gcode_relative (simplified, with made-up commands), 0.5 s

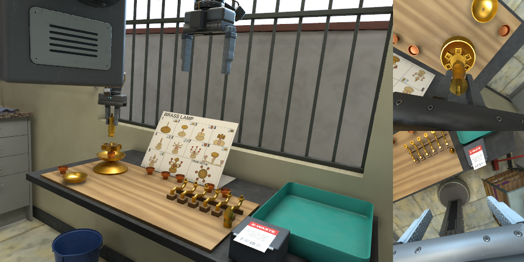R 351 -164 466, 0 0 -100, 0 -100 0, 110. L 511 473 227, -1 0 -100, -49 87 0, 26. Camera -145 -592 437, 74 65 -18, 67 -74 8

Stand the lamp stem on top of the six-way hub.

T2 G91 G1 X0.9 Y0.3 Z-1.2 A0.0 B0.0 C0.0 S0.0
